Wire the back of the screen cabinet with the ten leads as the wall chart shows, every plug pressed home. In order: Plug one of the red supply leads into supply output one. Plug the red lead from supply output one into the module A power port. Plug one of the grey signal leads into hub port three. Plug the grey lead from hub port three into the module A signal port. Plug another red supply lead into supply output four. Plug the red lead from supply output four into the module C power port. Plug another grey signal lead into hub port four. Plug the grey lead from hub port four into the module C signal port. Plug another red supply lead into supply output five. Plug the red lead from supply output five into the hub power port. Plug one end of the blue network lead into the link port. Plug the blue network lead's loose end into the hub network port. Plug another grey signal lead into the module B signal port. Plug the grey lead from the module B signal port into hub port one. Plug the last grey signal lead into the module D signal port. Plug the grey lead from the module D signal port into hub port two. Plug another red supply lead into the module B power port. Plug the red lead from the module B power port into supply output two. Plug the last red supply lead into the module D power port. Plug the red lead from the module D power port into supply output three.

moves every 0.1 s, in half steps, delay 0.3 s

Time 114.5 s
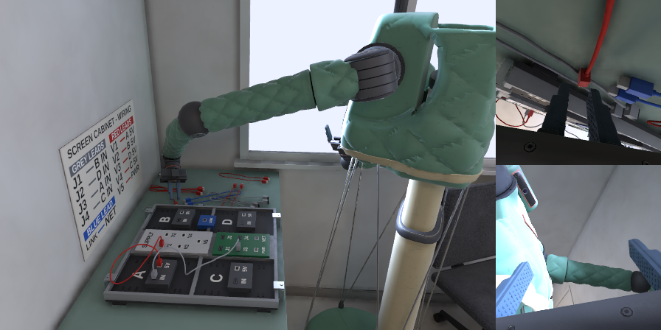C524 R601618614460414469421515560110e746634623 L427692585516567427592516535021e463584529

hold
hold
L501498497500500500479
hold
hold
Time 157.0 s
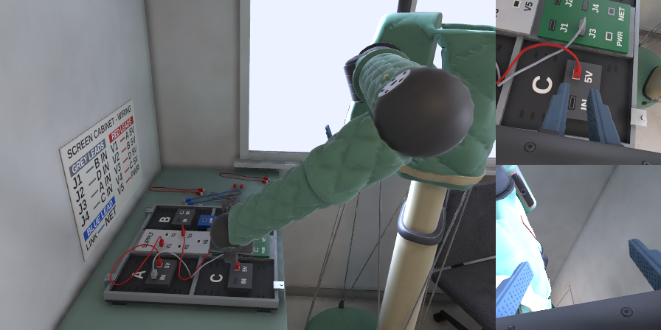C524 R602617613460414468421514560110e745635623 L495660458505578563599503488021e562530367

L474488572514566533500e434538517
L476484570514564533500e433532519
L478484569514562533500e434528519
L480484570516562535500
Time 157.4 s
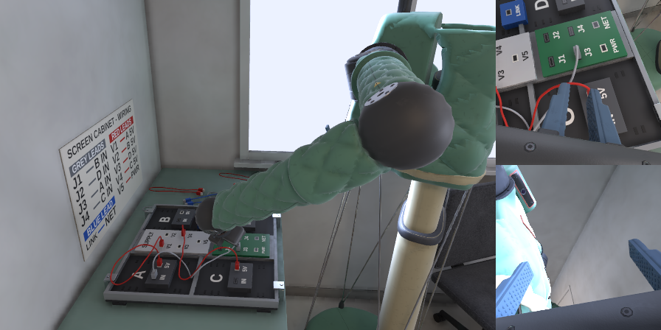C524 R601618613460414468421514560110e745635623 L490656470515575564583525451021e555536368

L479484569518562532500
L479486567518562532500
L476486570518562532500
L478488569520564533500
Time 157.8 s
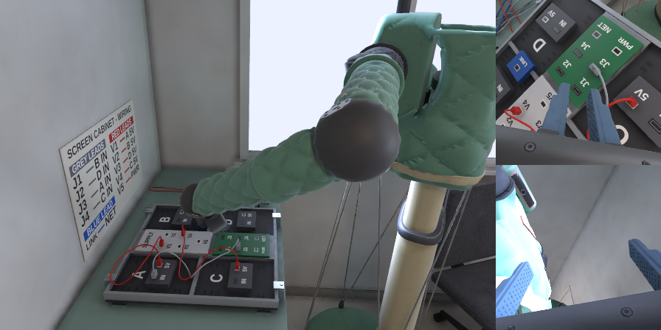C524 R601617613460414468421514560110e745635623 L485653484526574562545548424021e541542372

L478490569521564531500
L478492569521564531500
L478494569521562529500
L476496570523564530512
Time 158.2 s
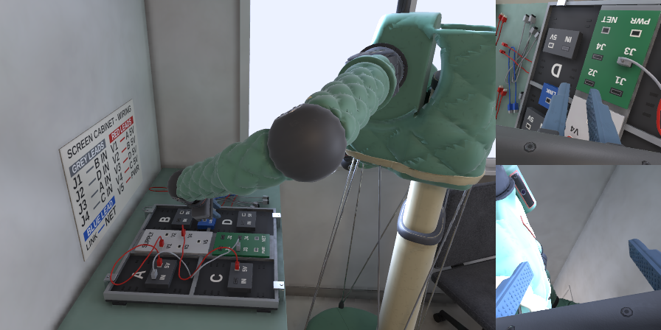C524 R601618613460414469422515560110e745635623 L480651498536573558497563422021e524546380

L476500570523562528500e418512562
L476502570524564526500
L474502572524564526500
L476508572525564523500
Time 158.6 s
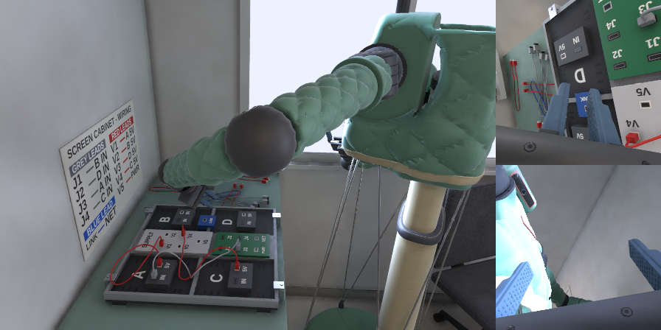C524 R601618613460414469421515560110e745635623 L474650512546573550452568445021e508550391

L474508572525564523500
L474512571524564521500e427516587
L473514573526566521500
L473516573527566518500
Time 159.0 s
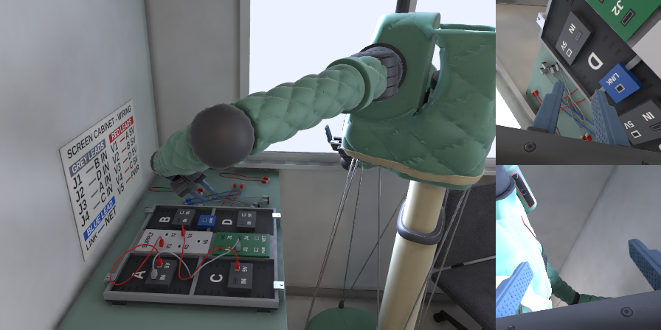C524 R601618613460414469421515560110e745635623 L469652527553574540423563486033e491553405

L471520576529566515500
L471524576528566514500
L471526576528566514500e445530610
L470526578527568512500
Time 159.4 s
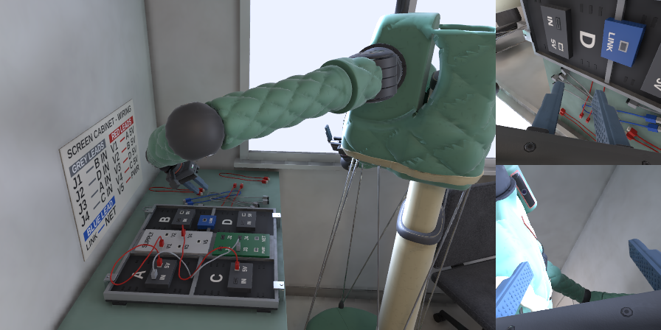C524 R601618613460414469421514560110e745635623 L462655541559576528420550534033e477557423

L469526581529568509500
L469528581530566507500
L468528579530564507500
L468528579529564505500e473534624
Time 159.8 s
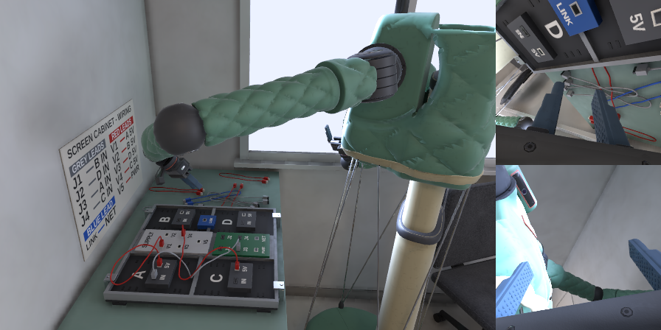C524 R601617613460414469422514560110e746635623 L455661557562577514443532575033e466563445

L471530576528562501500e479532624
L476532564523552500500
L485540541515532501500
L495542517505512502500
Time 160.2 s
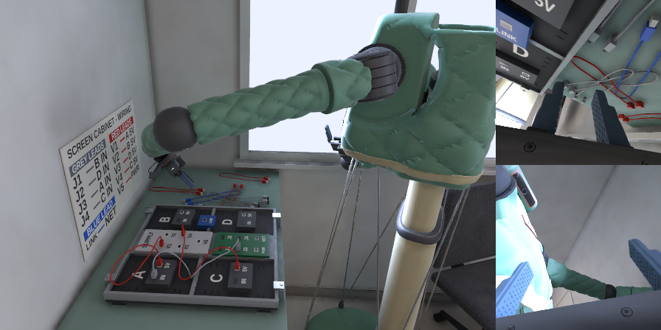C524 R601618613460414469422514560110e746635623 L448667573563577501484512598033e460571468

L503528501
L502508499
L501498497
hold
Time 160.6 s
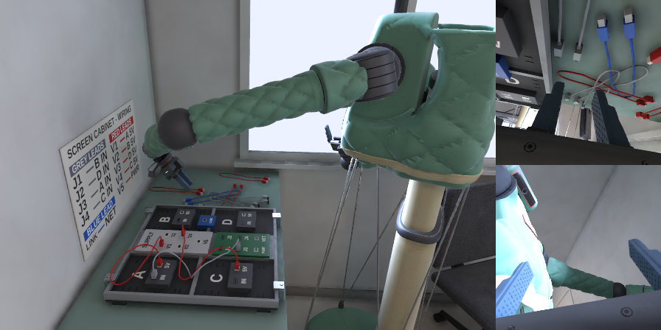C524 R601618614460414469421515560110e746634623 L444676583563577494509501600033e459577483

hold
hold
hold
hold
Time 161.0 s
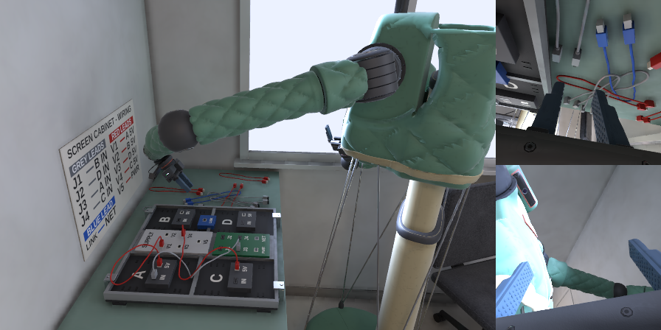C524 R601618613460414469421514560110e746634623 L444677583562578494509501600033e459578483

L501498497
hold
hold
hold
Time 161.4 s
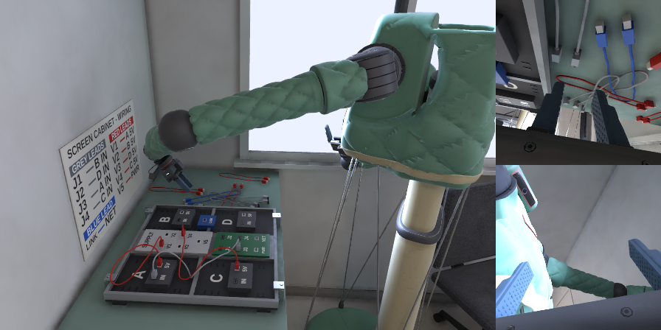C524 R601618614460414469421514560110e746634623 L444677583562578494509501600033e459578483

L516516497500498500488
L529536492
L542554486502496499500
L540556486
L532552489500496500500
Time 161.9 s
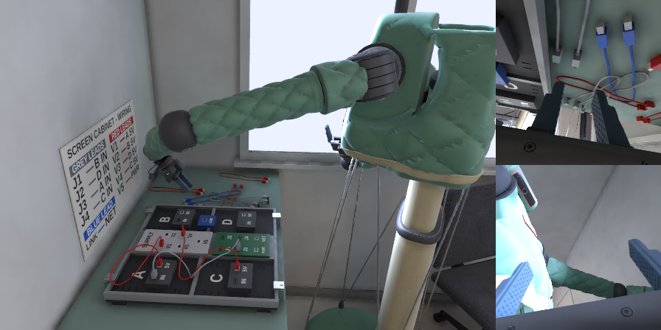C524 R601618613460414469421514560110e746634623 L444677582562578494509501600033e459579483

L520542495e505522515
L510534499
L508532499
L506518500
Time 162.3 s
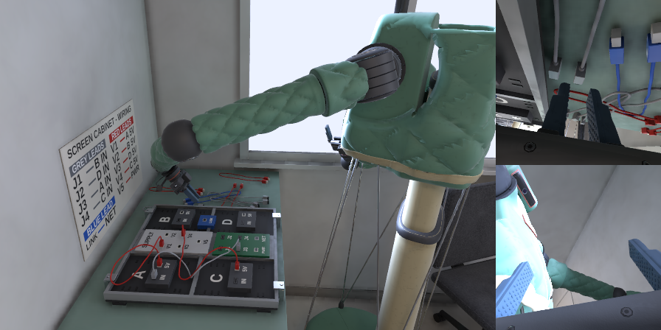C524 R601618613460414469421514560110e746634623 L452689580563578496507500600021e461585481

L504504501
hold
hold
L502496499501500502479
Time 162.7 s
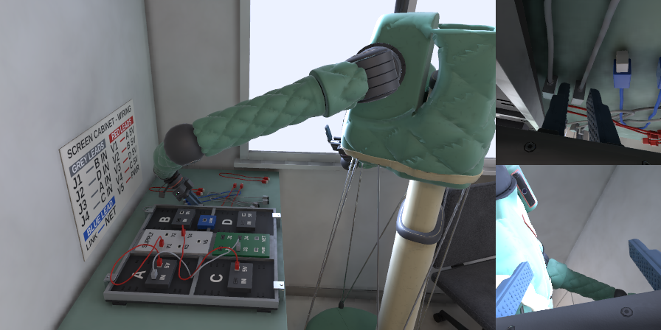C524 R601618614460414469421515560110e746634623 L454697580563578496506501600021e462588483

hold
hold
hold
hold
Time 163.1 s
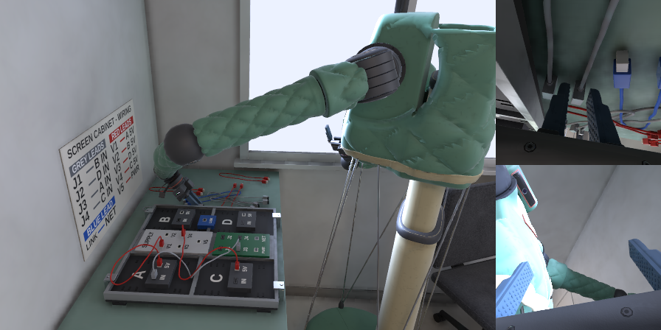C524 R601618613460414469421514560110e746634623 L454696580563578496506500600021e462588482

hold
L502476499
L502454499
L500436500
L500426500
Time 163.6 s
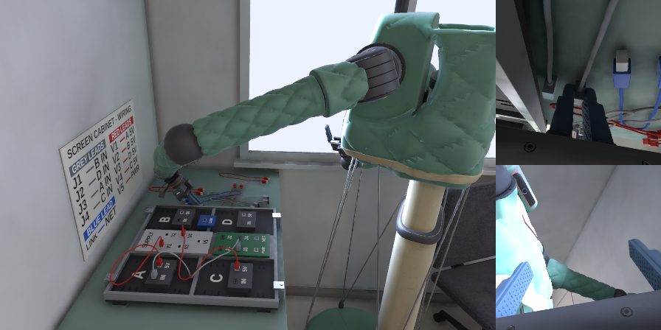C524 R601618613460414469421514560110e746634623 L454696580562578496506500600011e462588482

L496416499500500500500e489458487
L492404503501500502500e488450485
L488396502499500504500e490446482
L487392505499500504500e492448484
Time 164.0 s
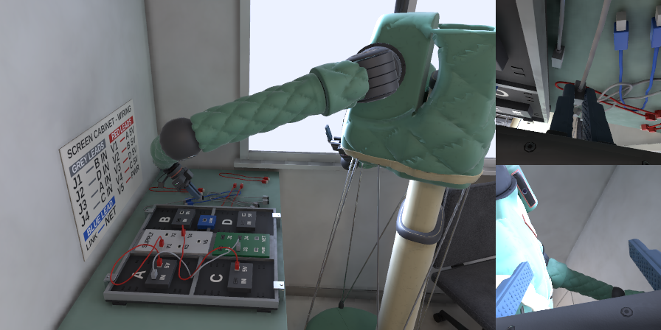C524 R601618613460414469421514560110e746634623 L454683580562578496506500600011e461582478

L487390505500500506500e493450486
L487388505e494450487
L489390504501500504500e493450492
L488390502499500504500
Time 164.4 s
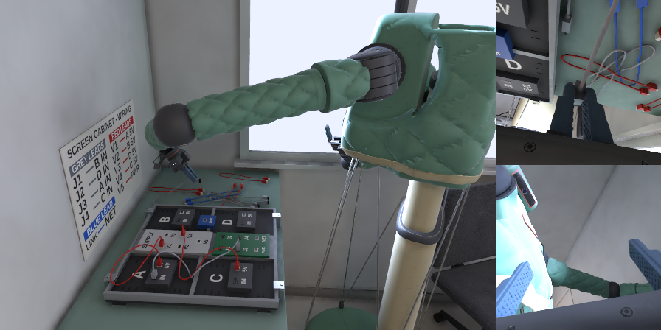C524 R601618613460414469421514560110e746634623 L451663581559580497506500600011e458571474

L492388501500500506500
L492390503500500506500
L494390502500500506500e497450492
L496390501499500504500e498450494
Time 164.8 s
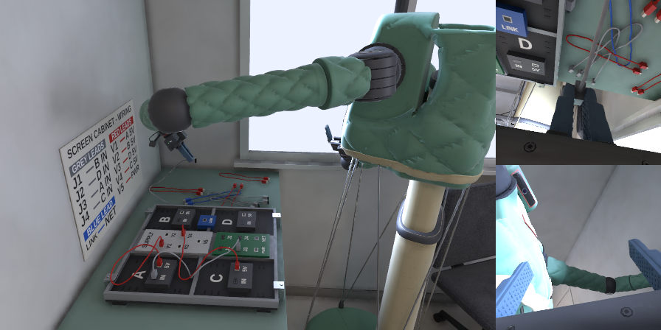C524 R601618613460414469421514560110e746634623 L448640581556583497505500600011e457560469

L499388503501500504500e499452496
L499388503501500504500e498454501
L501390502500502506500
L500388500500500506500
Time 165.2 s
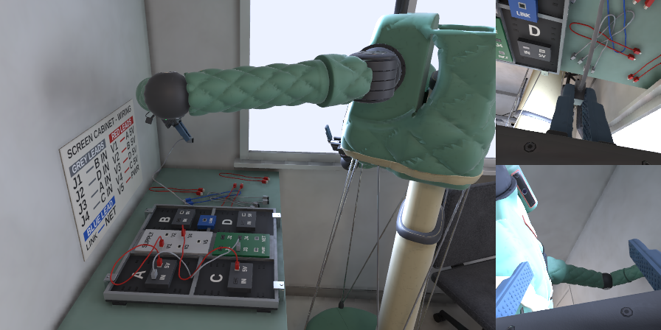C524 R601618613460414469421514560110e746635623 L446618581553585497505500600011e457549466

L502390499499500504500
L502390499499500504500e501454504
L503390501500500506500e502448506
L503390501500500506500e501452510
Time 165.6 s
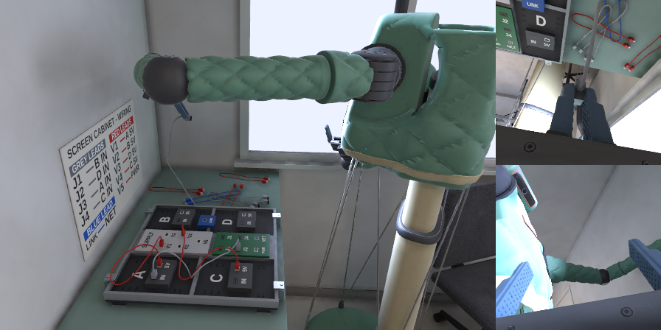C524 R601618613460414469421514560110e746635623 L446596582549587498505500600011e458540463

L503392501499500504500e503456508
L503392501499500504500e502456512
L503406501501500504500
L502428499501500504500
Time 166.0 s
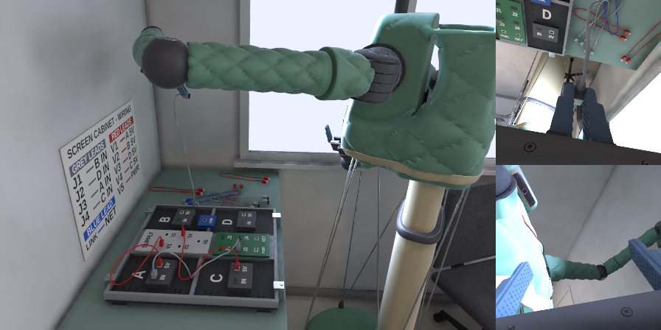C524 R601618613460414469421514560110e746635623 L445574582546589498505500600011e459530463

L502458499
L504482501
hold
hold
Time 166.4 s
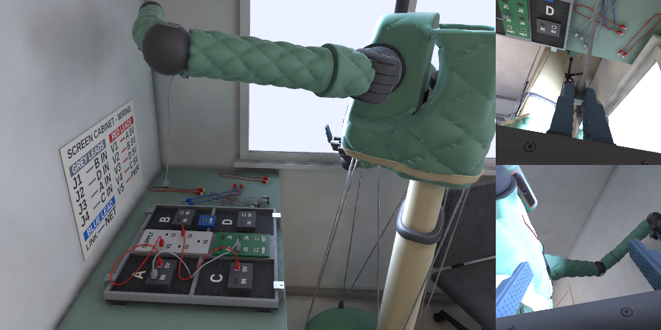C524 R601618613460414469421514560110e746634623 L445557582543590498505499600011e460522463

L502498499
hold
hold
hold
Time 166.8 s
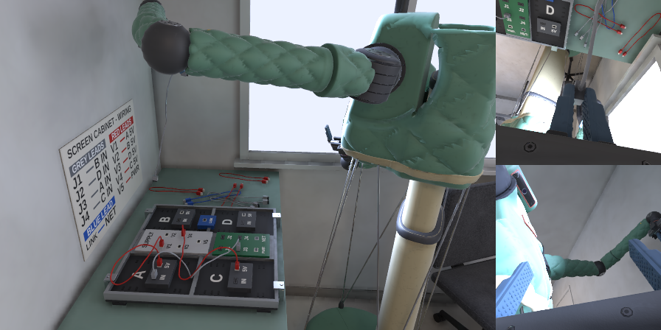C524 R601618613460414469421514560110e746634623 L445556582543590498505499600011e460521463

hold
hold
hold
hold
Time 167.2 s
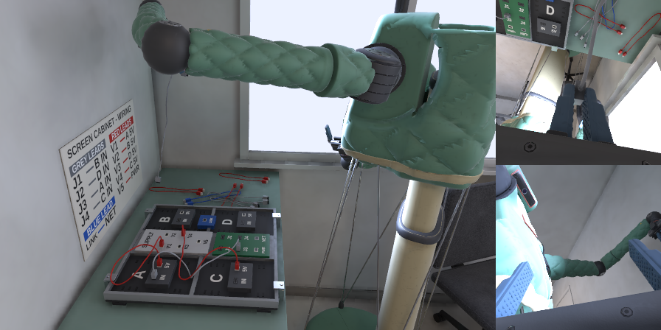C524 R601618613460414469421514560110e746634623 L445556582543590498505499600011e460521463

hold
hold
hold
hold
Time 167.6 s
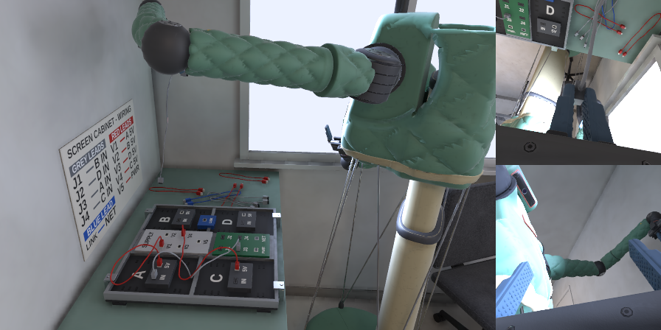C524 R601618613460414469421514560110e746634623 L445556582543590498505499600011e460521463

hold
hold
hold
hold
